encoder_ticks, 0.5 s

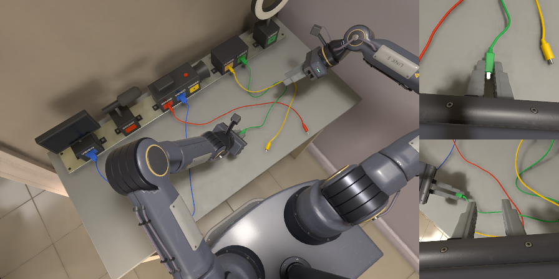R joints 92 58 87 99 144 -62 -33, 437 -358 176, 34 64 -69, 52 -74 -42, 33. L joints -18 63 12 106 118 6 3, 408 -150 41, 12 -64 -76, -98 -17 -1, 10. Torso joints 519. Base. Camera 155 119 954, 31 -17 -94, -57 -82 -4
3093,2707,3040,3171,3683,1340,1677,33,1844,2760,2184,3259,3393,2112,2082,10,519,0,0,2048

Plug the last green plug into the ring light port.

3093,2707,3040,3171,3683,1339,1677,33,1882,2753,2241,3231,3295,2138,1970,0,519,0,0,2048
